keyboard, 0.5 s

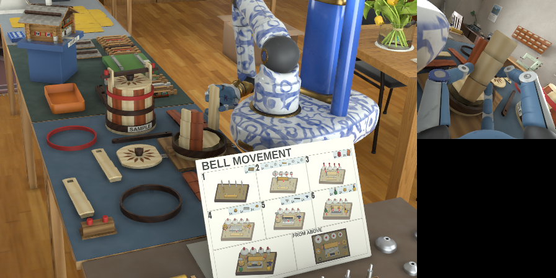R 45 764 1786, -51 0 -86, -86 0 51, 40, tips 0 -34 147, 19 16 144, -19 16 144. Base. Camera 899, 2 44 90, 100 -4 0

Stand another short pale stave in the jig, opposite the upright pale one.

> f9 w1 q4 x15
